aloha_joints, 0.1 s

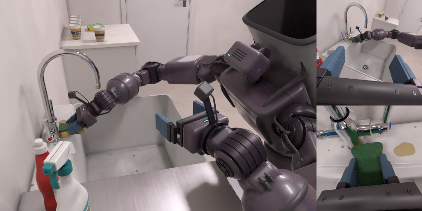R joints 84 65 -49 98 -148 54 57, 877 -234 885, 82 8 -56, 10 -99 0, 43. L joints 47 74 26 127 -54 48 -21, 581 242 1184, 33 -94 -7, -94 -33 0, 94. Torso joints 93. Camera 751 724 1501, -21 -84 -50, -97 24 1
[0.812, 1.300, 0.460, 2.219, -0.944, 0.845, -0.365, 1.00, 1.474, 1.133, -0.862, 1.704, -2.589, 0.943, 1.001, 0.46, 0.093]

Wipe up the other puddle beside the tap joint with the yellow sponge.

[0.815, 1.301, 0.458, 2.218, -0.944, 0.844, -0.365, 1.00, 1.483, 1.129, -0.855, 1.635, -2.566, 0.928, 0.979, 0.43, 0.093]
